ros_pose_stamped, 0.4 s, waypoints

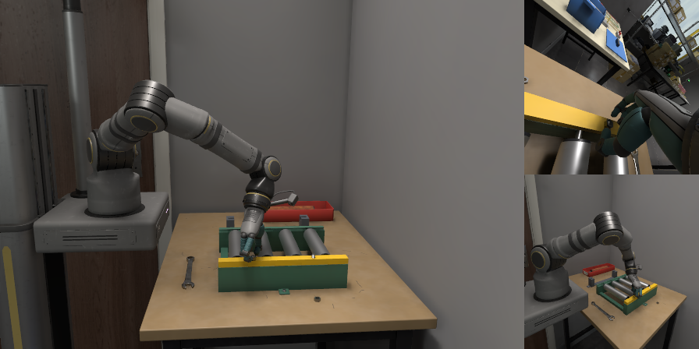R 407 -189 74, 1 0 -100, -46 -89 0, 14, tips 14 20 90, 14 58 92, 6 36 62. Base. Camera 343 -1092 465, 9 97 -21, 100 -9 1
pose: {position: {x: 0.4069, y: -0.1892, z: 0.0741}, orientation: {x: -0.971, y: 0.239, z: -0.003, w: 0.002}}
gripper: {position: 0.0141}
thumb: {thumb_x: 0.0143, thumb_y: 0.0205, thumb_z: 0.0902}
index: {index_x: 0.0145, index_y: 0.0583, index_z: 0.0916}
middle: {middle_x: 0.0056, middle_y: 0.0361, middle_z: 0.0617}
base: {forward: 0.0000, left: 0.0000, turn_left: 0.000}

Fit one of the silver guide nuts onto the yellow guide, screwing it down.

pose: {position: {x: 0.4074, y: -0.1906, z: 0.0745}, orientation: {x: -0.958, y: -0.286, z: 0.000, w: 0.000}}
gripper: {position: 0.0143}
thumb: {thumb_x: 0.0143, thumb_y: 0.0204, thumb_z: 0.0902}
index: {index_x: 0.0146, index_y: 0.0585, index_z: 0.0918}
middle: {middle_x: 0.0056, middle_y: 0.0366, middle_z: 0.0614}
